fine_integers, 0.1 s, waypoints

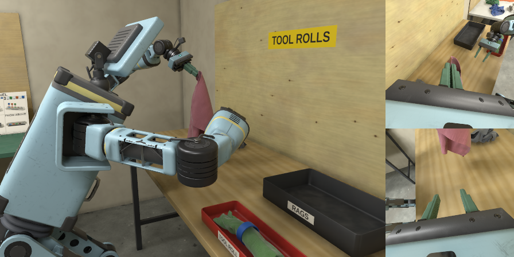R 513 -134 154, 8 77 -63, 100 -9 1, 49. L 563 131 413, 49 -67 -56, -87 -42 -27, 2. Base. Camera 11 -1136 501, 37 90 -24, 92 -39 -2
51280,-13438,15395,-17785,-16253,-8543,4937,56292,13098,41301,20586,-15098,12971,240,0,0,0

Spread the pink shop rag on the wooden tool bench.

51087,-12312,15688,-18242,-15682,-8966,4937,58408,12466,41446,23510,-12138,13764,221,19,-44,1
